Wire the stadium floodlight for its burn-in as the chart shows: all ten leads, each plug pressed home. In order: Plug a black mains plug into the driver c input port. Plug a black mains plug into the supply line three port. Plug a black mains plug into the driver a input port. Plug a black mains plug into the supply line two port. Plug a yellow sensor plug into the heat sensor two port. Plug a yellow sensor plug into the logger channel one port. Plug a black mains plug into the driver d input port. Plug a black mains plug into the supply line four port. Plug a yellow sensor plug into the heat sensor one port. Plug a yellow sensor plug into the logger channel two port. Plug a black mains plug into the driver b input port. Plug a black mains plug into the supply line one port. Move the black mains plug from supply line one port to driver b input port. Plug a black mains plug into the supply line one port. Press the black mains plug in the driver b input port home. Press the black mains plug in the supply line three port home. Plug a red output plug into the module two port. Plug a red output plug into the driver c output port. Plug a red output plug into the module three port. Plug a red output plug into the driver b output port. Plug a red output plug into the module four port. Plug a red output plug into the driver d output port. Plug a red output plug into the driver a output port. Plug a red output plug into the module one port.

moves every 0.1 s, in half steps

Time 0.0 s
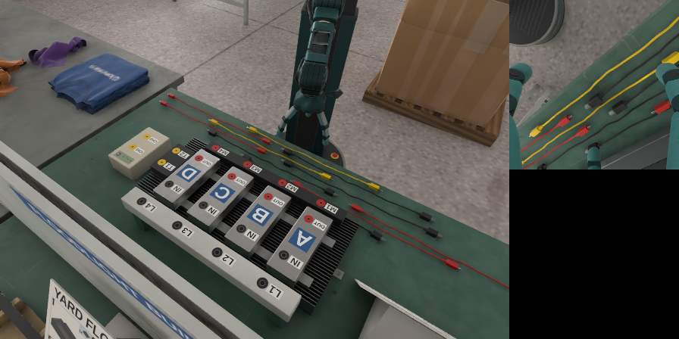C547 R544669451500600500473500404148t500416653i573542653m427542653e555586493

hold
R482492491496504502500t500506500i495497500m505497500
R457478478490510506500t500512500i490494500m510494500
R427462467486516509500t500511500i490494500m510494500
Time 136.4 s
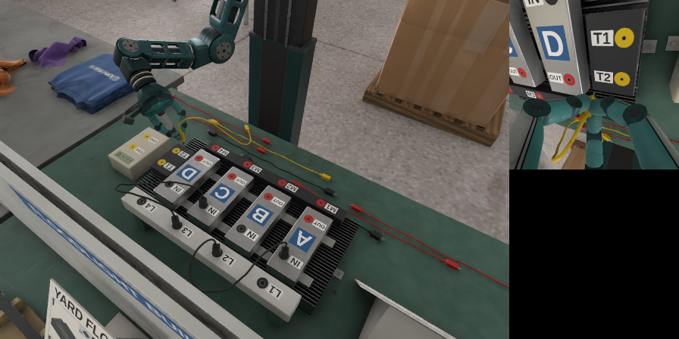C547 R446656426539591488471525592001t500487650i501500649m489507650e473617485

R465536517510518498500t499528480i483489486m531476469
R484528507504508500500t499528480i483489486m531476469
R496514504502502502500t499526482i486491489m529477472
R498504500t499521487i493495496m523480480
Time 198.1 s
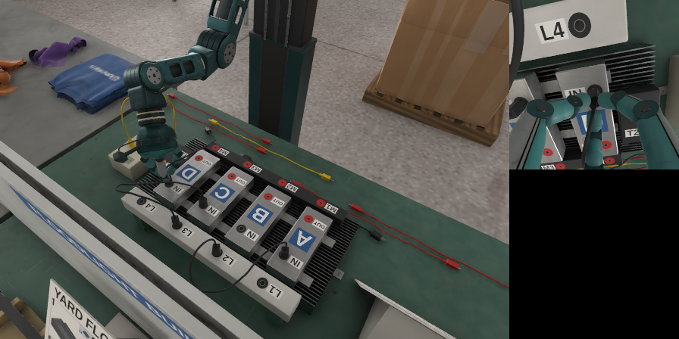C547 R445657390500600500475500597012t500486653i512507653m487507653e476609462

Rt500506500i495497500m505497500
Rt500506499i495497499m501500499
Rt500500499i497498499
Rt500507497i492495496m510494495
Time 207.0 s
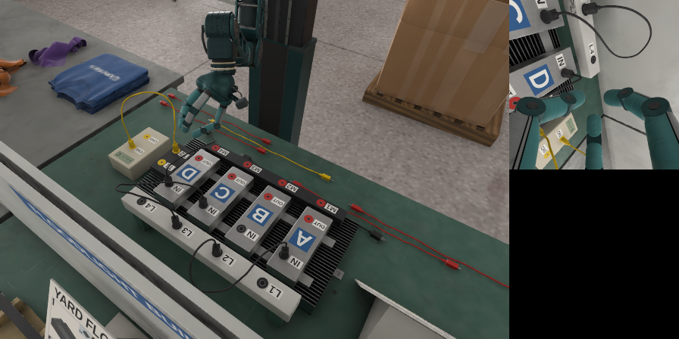C547 R463631403443560444429430498026t500479653i519511652m481511653e497622485

R524528513514440541500
R524526513516440539500
R526526513517440537500
R527526515519438535500
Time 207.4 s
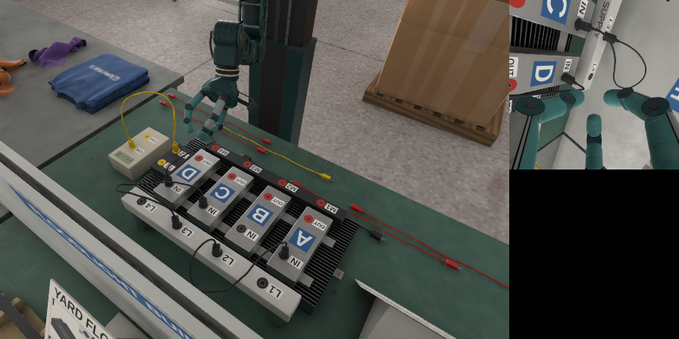C547 R468636406456553427459416464027t500478653i519511652m481511653e500624495

R529526515521438535500
R529526517521438535500
R529528519523440533500
R527528523523440533500
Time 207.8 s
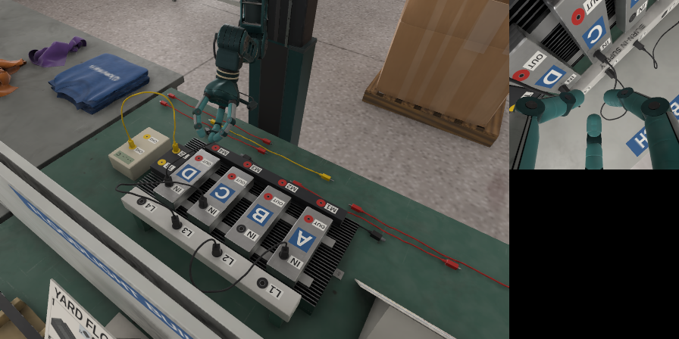C547 R475642410477556421501419442027t500478653i519511652m481511653e502624502

R527526527525438531500
R527526531527438531500
R523526535529440529500
R520526541531440527500
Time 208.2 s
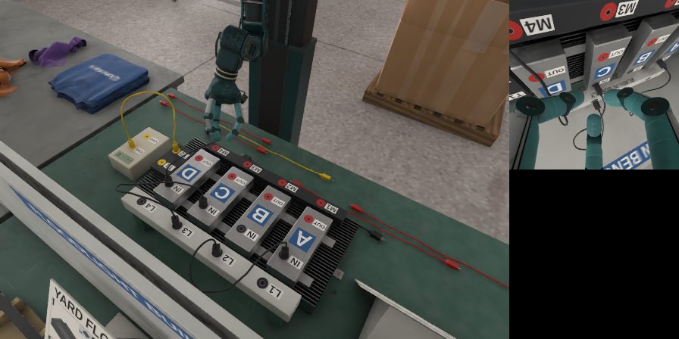C547 R480648417497568427545435438027t500478653i519511652m481511653e503624506

R518526547533440527500
R516526549535440525500
R512524553537442523500
R508522558539442522500
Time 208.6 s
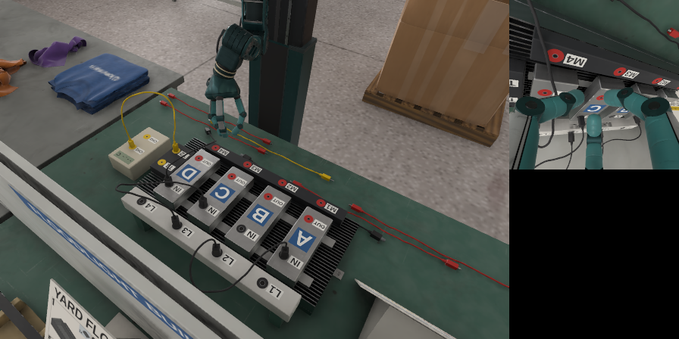C547 R484653428511585448578461452027t500478653i519511652m481511653e503624508

R504520562541442520500
R499520564543444520500
R496514552533456515500
R497508528518478507500
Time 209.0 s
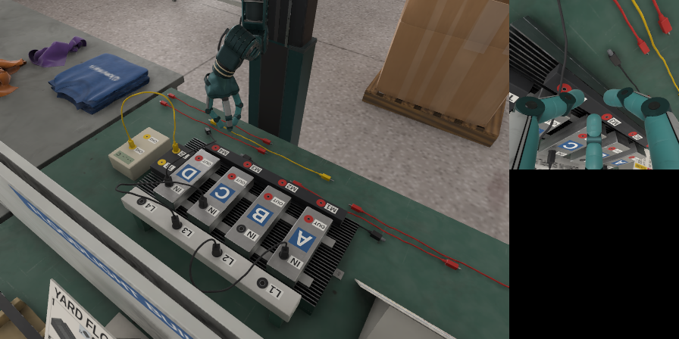C547 R483657440513596476595481475027t500478653i519511652m481511653e503624509

hold
hold
R500500498500500500500
R497502514510488504500
R494508540528468509500
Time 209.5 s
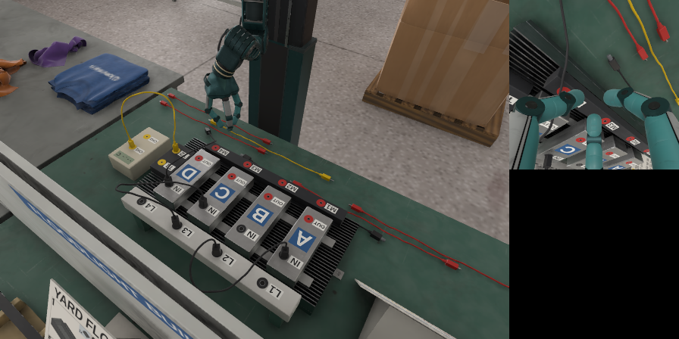C547 R483657441513597480596483478027t500478653i519511652m481511653e503624509

R488514558544454512500
R484516561550448512500
R480516557552448512500
R476520553552450512500
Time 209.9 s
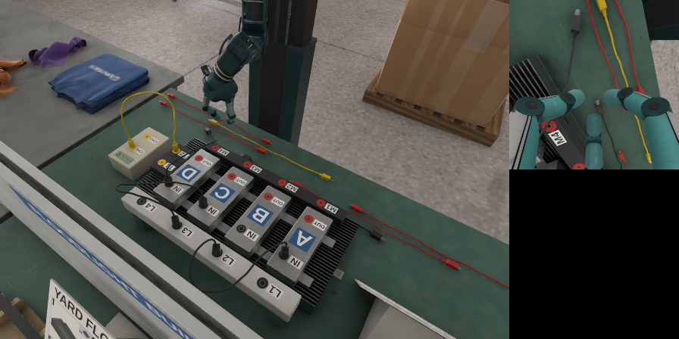C547 R479660455505599516599494509027t500478653i519511652m481511653e503624509

R474526545552450510500
R471532537554450508500
R469542529554452508500
R469554521552452508500
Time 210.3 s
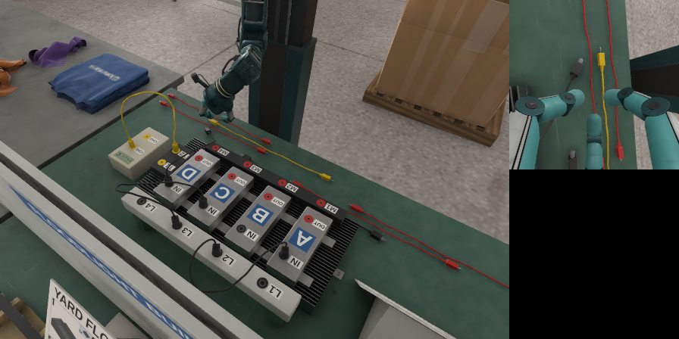C547 R473667464486585551591491541027t500478653i519511652m481511653e502624507

R471562513546456506500
R478564509536462503500
R484558509524474503500
R488548512514484501500
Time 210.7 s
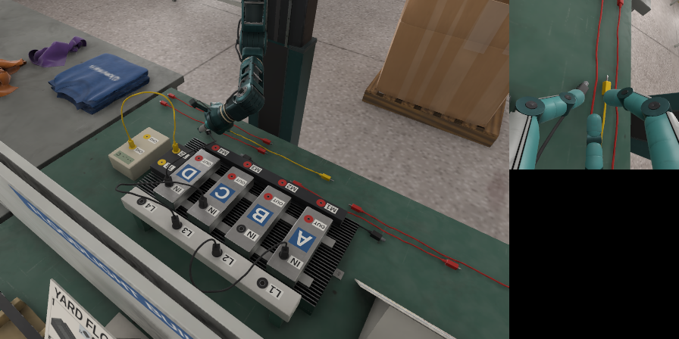C547 R467679467467567566578479559027t500478653i519511652m481511653e502624504

R492532508506492500500
R496514504
hold
hold
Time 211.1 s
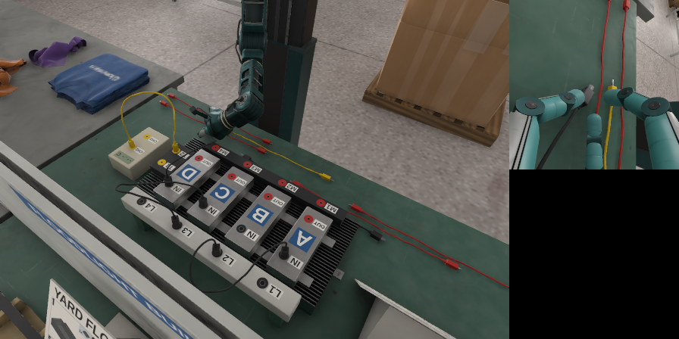C547 R466683468465565567576478561027t500478653i519511652m481511653e502624504

R496516506
R490530512
R487534516
R490528512
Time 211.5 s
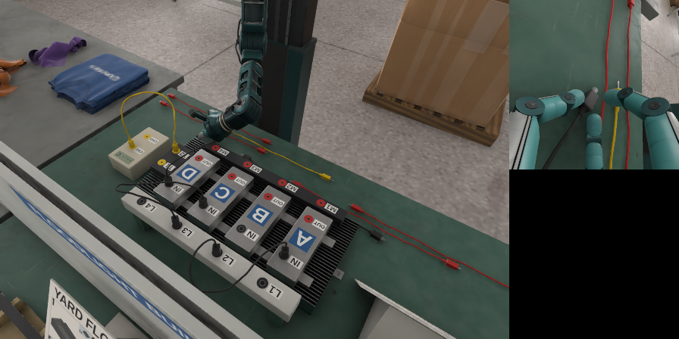C547 R464688470465566567576478561027t500478653i519511652m481511653e502624504

R496516508
R500506502
Rm497501501
Rt500503500i498499500m500500501
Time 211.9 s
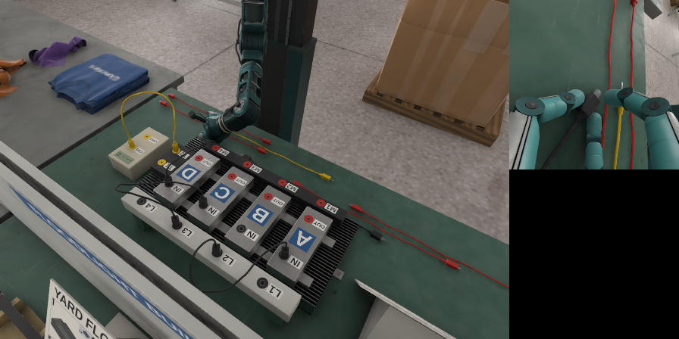C547 R464690470465566567576478561025t500478653i519511652m484509651e502624504

Rt500505500i496498500m502499501
Rt500505500
Rt500505500i496497500m503499501
R498502500500500500500t500500499i496497500m498501501
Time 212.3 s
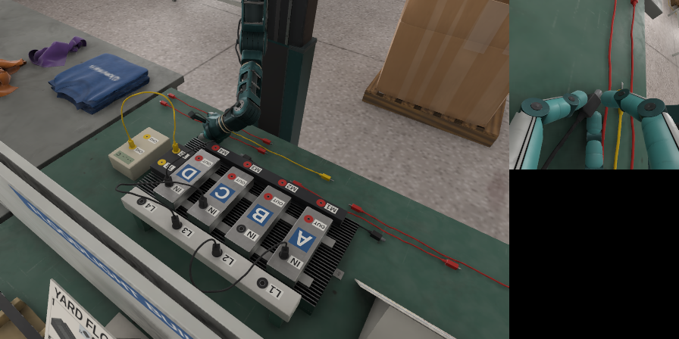C547 R464690470465566567576478561018t500482653i515509653m486508652e502624504

Rt500500499i496497500
Ri495497500
Ri495497500
Ri495497500
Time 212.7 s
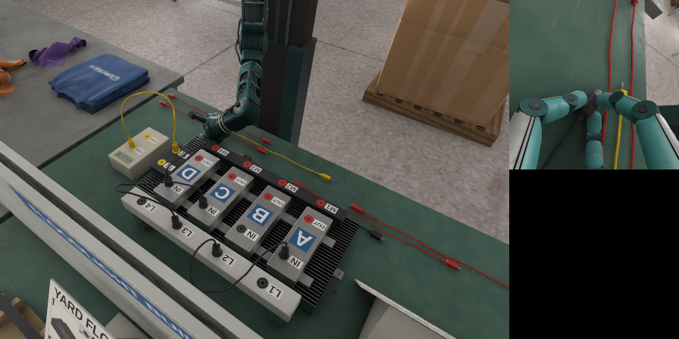C547 R464690470465566567576477561015t500481653i510506653m485508652e502624504

Ri495497500
Ri495497500
Rt500504499i496498497m503498499
Rt500506497i493496494m506496497
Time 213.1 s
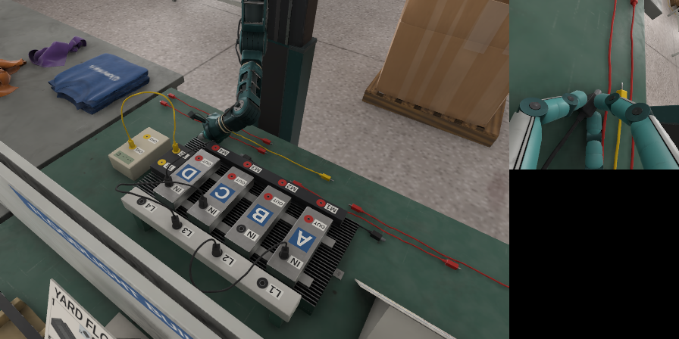C547 R464690470465566567576478561013t500481652i508504654m485509652e502624504

hold
R500500500i492495495m506496497
R500498498t500506497i491495495m508496496
R502492496i491495495m509495495
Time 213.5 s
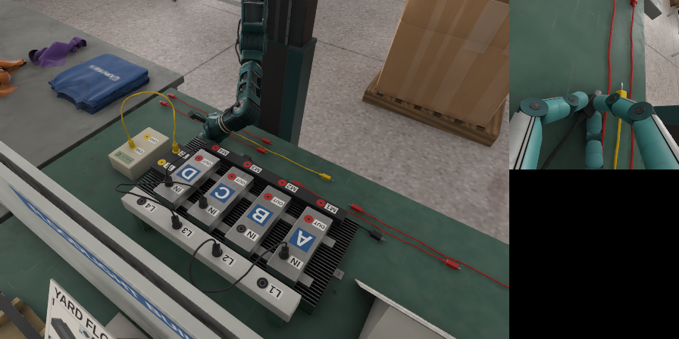C547 R464690471465565567576477561011t500483651i507504651m486508652e502624504

R506482492t500507497i491495495m510494495
R508472488t500506498i496498498m508495496
R511466486t500505499i500500501m507496497
R510468488t500505498
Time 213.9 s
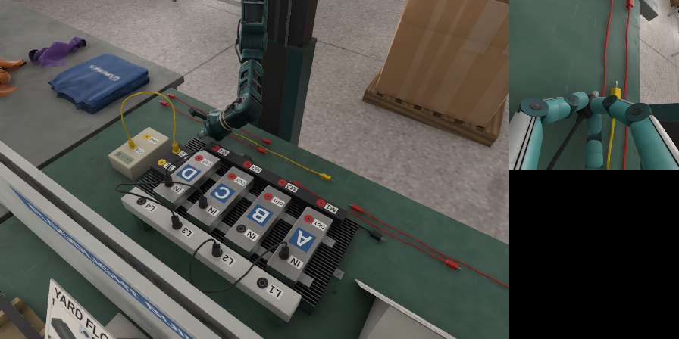C547 R465685468465566567576478562008t500483652i504502650m486508651e502624504

R506480492
Rm507495496
hold
hold
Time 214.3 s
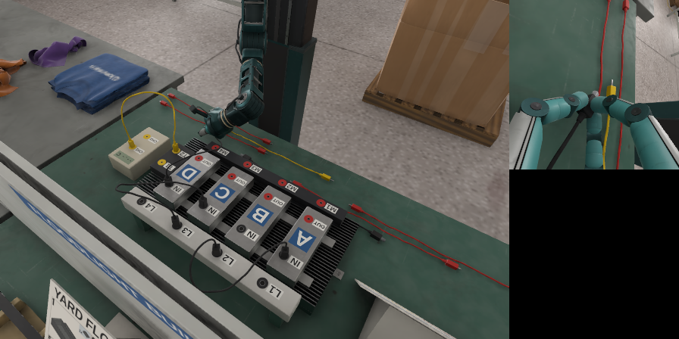C547 R466682467465566567576478562008t500483652i504502651m486508652e502624504

Rt500510496i495497497m512492493
Rt500515492i489494492m518488488
Ri489494492m518488488
Ri490494493m518488488
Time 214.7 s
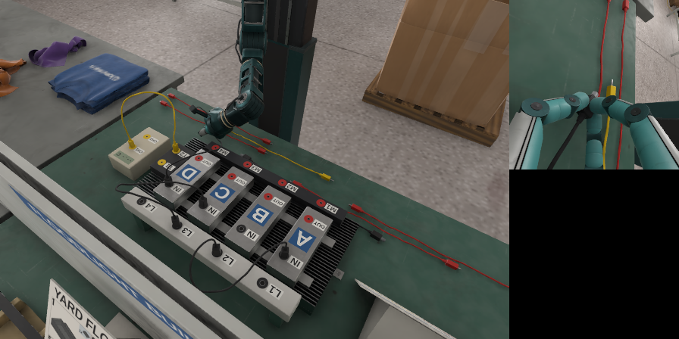C547 R466682467465566567576478561006t500484651i503502650m487508651e502624504

Ri491495494m518488488
Rm518487487
Rm518487488
Ri491495495m518487488
R500496500498502500500t499515492i492496495m518487487
R500476498490512498500m518487487
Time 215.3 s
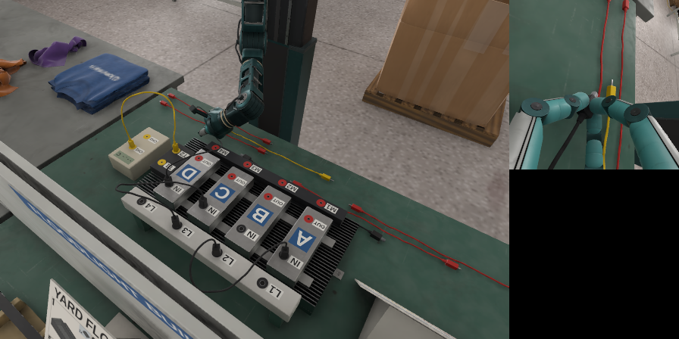C547 R466682467465566567576478561006t500484651i503501650m487508651e502624504

R500452496480524497500t499515492m518486487
R504434494466536495500t499515492m518486487
R508426494458544492500t499516491i491495494m519485486
R512428492452550490500t499518490i489494493m521484484
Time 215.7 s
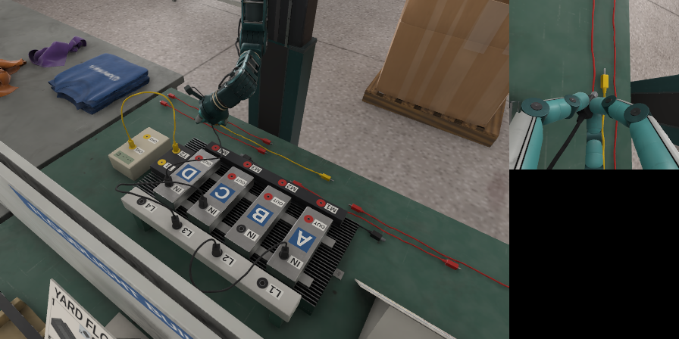C547 R468670466483581556588486546006t500484651i503501650m487507651e503624507

R515436487450552490500t499520488i486493490m524482481
R517446477448552490500t499521488i485492490m525482480
R519456467448550490500t499521488m525482480
R518464457448552488500t499519490i489494493m522483483
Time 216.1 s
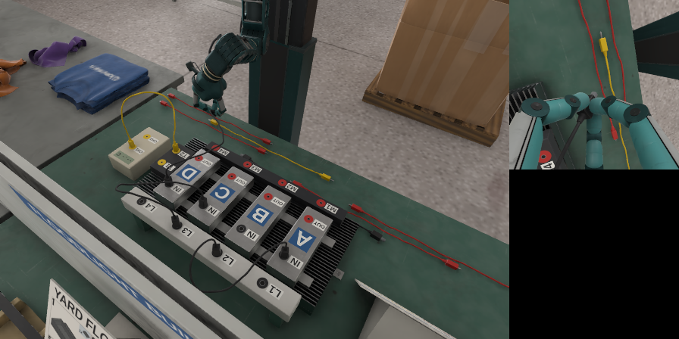C547 R472659460506597524598491515005t500484651i502501650m487507651e504624509

R516468449451552486500t499515492i494497496m518485486
R512470438451552484500t499515492m518485486
R509470432451552484500t499515492i494497496m518485486
R505470426451554482500t499515492m518484486
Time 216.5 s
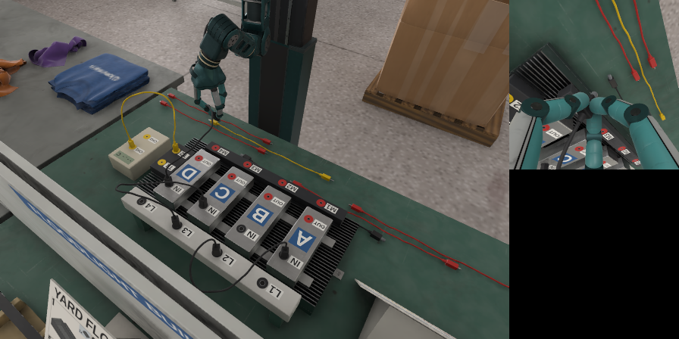C547 R475653449517598488597481487006t500484651i503501650m487507651e504624507

R501472422453554478500t499515492m518484486
R495470422455554476500t499516492i494497497m518484486
R491470422457556474500t499516492m518484486
R487470421459556470500t499516491m518484485
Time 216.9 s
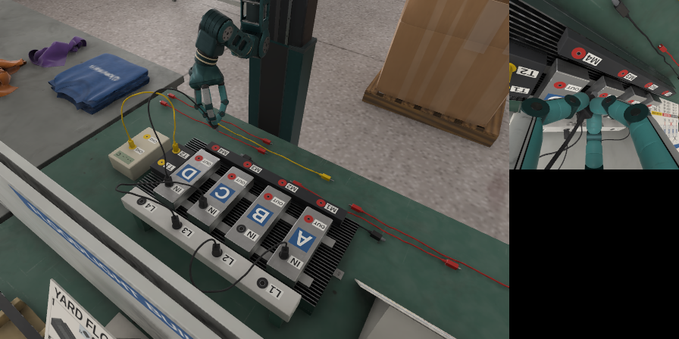C547 R475646430519582446579454458006t500484651i503502650m487507651e503624505

R483468423461556468500t499516491m518484485
R479466425463558467500t499516491m518484485
R475468429467558465500t499516491m518484485
R469470435470558461500t499516491m518483485
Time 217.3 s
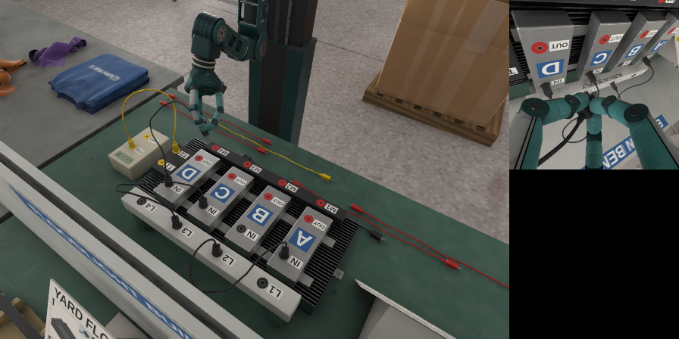C547 R471639415510563423549430449006t500484651i503502650m487507651e500624500

R466470439472556461500t499516491i494497497m518483485
R462472442474556459500t499516491i494497497m518483485
R460474446476558457500t499516491i494497497m519483485
R458476452478558455500t499518490i494497496m520482484
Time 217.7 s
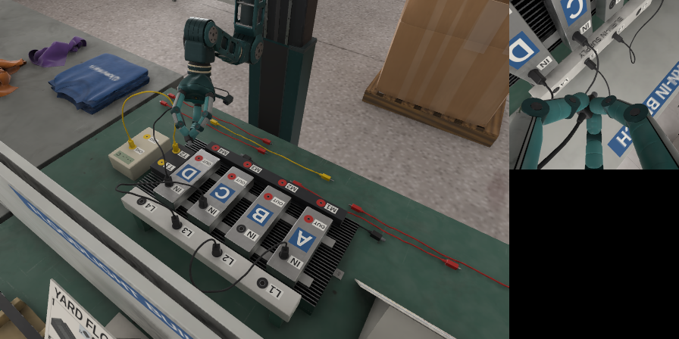C547 R463632401489545412499411454006t500484651i503502650m487507651e496624493

R458478458480556455500t499520488i492496495m522481481
R455482462482556453500t499518490i494497496m520482483
R453484464484556451500t499517491i495498497m519483485
R453486468488554451500t499519489i493497496m521481482
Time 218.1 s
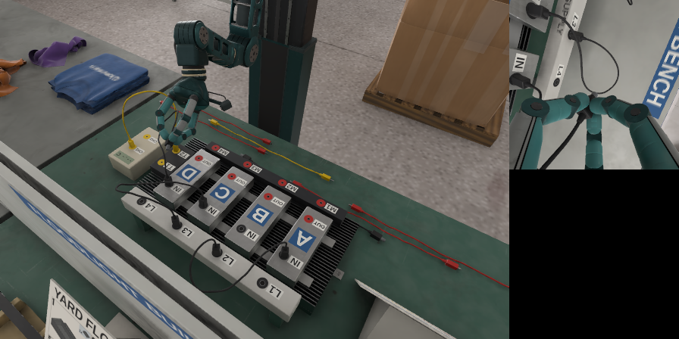C547 R453628392468541415454415476006t500484651i503502650m487507651e492622486

R455490472490554450500t499521488i492496495m524480480
R457492474490554450500t499523486i489494493m526479477
R461494476490554450500t499523486i489495494m526479477
R463498481492554448500t499522487i490495494m525479478
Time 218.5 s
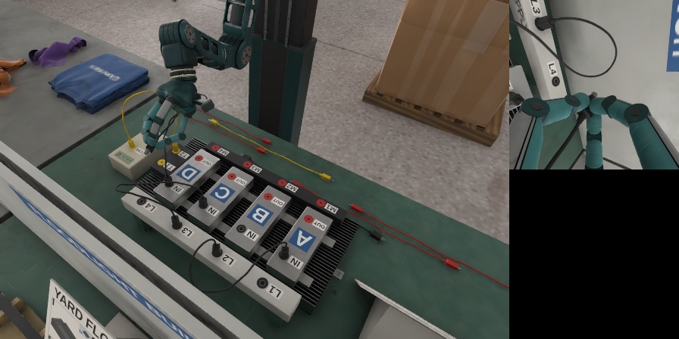C547 R444627387453551427423437505005t500485651i502501650m487507651e487619478

R467500483494550450500t499522487i490495494m524480479
R478500489497532468500t499522487i491495494m524479478
R492500498498512488500t499522487m525479478
R500500502t499516491i495498497m519482484
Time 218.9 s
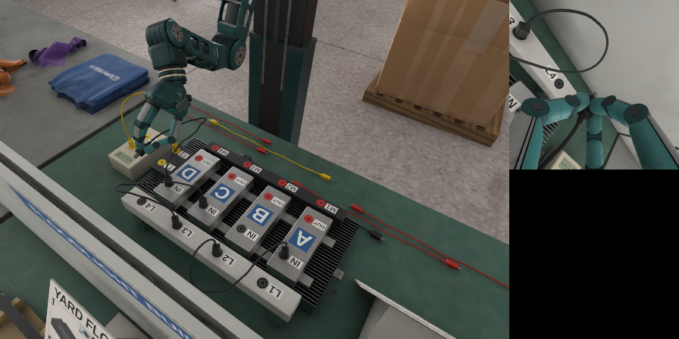C547 R439627385451561438414457526005t500485651i502501650m487507651e483617474

Rt499515492m517483486
Rt499517491m519483485
Rt499517491m519483485
R496500498500506494500t499517490m519482484
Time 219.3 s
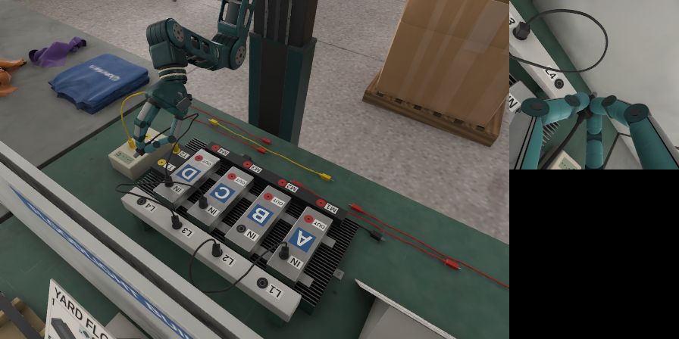C547 R439627385451561438414457526006t500484651i503502650m487507651e483617474

R486502491499524474500t499517490m519483484
R476504487498542456500t499517491m519483485
R475506485496550446500t499517490m519482484
R477508485498552444500t499519489i493497496m522481481
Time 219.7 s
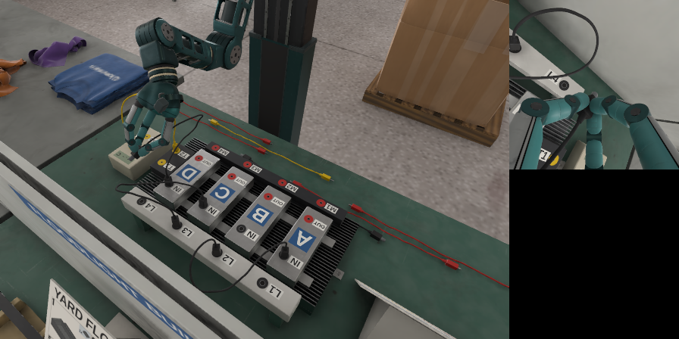C547 R435628383454573449415480548006t500484651i503502650m487507651e479614469

R479510485498550446500t499522487i491495495m524480479
R483510483498550446500t499523486i489495493m526479477
R485514485500550444500t499523486i490495494m526479477
R487516485500550444500t499522487i490495494m524479478
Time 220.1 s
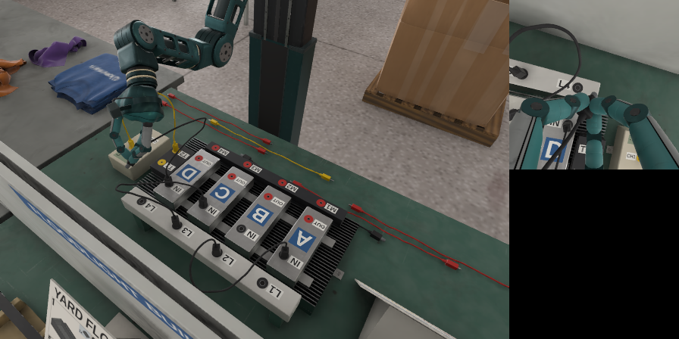C547 R432631380471588463436511576005t500485651i502501650m487507651e473609463

R489520484500548444500t499522487i491495494m524479479
R491524484502548444500t499522487m524479479
R491528486502550444500t499522487i491496495m524479478
R493534486502550446500t499522487i491496495m524479478
